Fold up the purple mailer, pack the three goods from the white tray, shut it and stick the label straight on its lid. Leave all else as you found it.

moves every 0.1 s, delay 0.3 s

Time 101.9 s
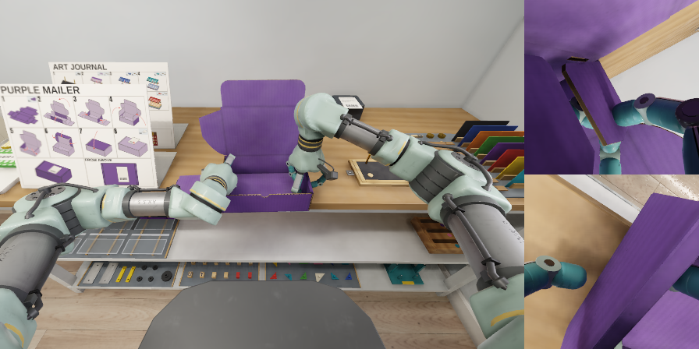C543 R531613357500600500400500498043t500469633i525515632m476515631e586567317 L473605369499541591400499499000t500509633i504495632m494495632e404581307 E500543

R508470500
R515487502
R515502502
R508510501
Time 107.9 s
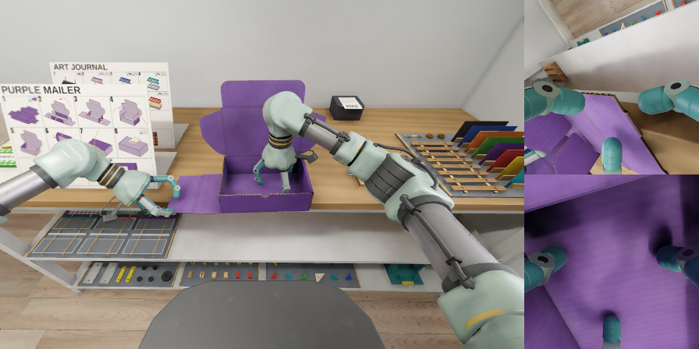C543 R512614361500600499432499427084t500449647i544525647m457525647e568572321 L439616341567574502426567498047t500532633i527484633m473485633e369572276 E500543

L518457520t500499499
L524461522
L529463521e521482529
Rm491504501 L535468518500500498500
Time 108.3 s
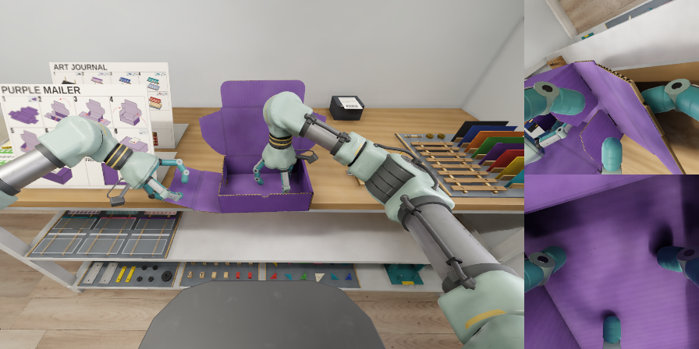C543 R512614361499600500432499427085t500449647i544525646m457525647e568572321 L447603346567574502426567498048t500533633i527484633m473485633e372568282 E500543

L539471514t500498500
L543476510501500497500
L546480508501500498500
L547487505
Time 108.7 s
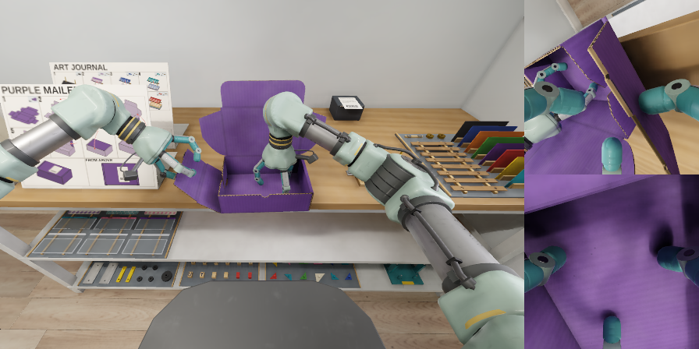C543 R512614361499600500432499427085t500449647i544525646m457525647e568572321 L459590353568573502427568497047t500532632i527484633m473485633e381561295 E500543

L547492503500500501500
L542500501500500504500
Rm490504500 L535505500500500507500
L529511500500499509500
